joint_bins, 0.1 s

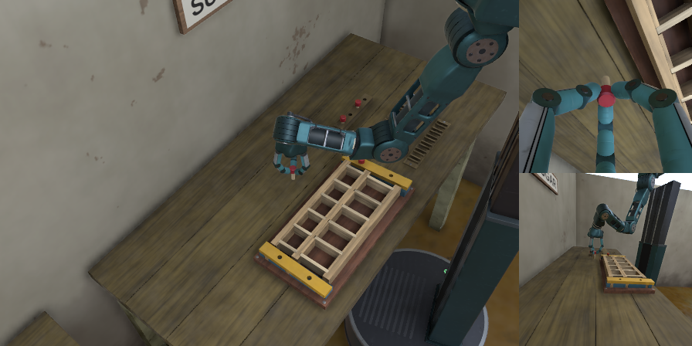R joints -22 18 92 -43 -111 -97, 464 80 130, 0 0 -100, -22 97 0, 14, tips 0 -15 151, 14 8 152, -14 8 151. Torso joints 842. Base. Camera 102 968 1260, 30 -57 -77, -92 -39 -7

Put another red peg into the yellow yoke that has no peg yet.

117 130 124 129 130 129 1 128 128 128 128 128 128 128 128 128 128 128 128 128
